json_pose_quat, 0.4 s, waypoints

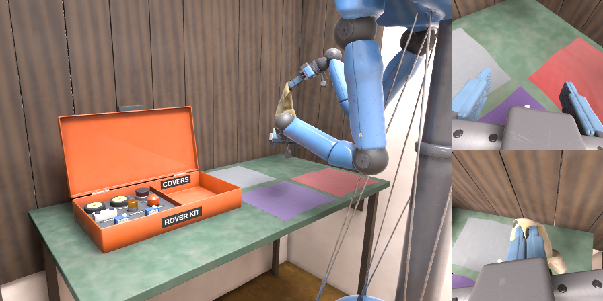R 610 -168 422, 75 32 -57, 39 -92 0, 5. L 425 78 191, 52 -67 -53, -79 -62 0, 94. Base. Camera -450 1118 492, 75 -62 -24, -63 -77 1
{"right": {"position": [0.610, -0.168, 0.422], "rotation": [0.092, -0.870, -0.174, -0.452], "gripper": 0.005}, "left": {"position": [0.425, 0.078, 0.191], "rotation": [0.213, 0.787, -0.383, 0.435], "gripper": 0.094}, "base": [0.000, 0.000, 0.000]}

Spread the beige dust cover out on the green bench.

{"right": {"position": [0.611, -0.170, 0.422], "rotation": [0.140, -0.842, -0.252, -0.456], "gripper": 0.000}, "left": {"rotation": [0.213, 0.787, -0.382, 0.434]}}
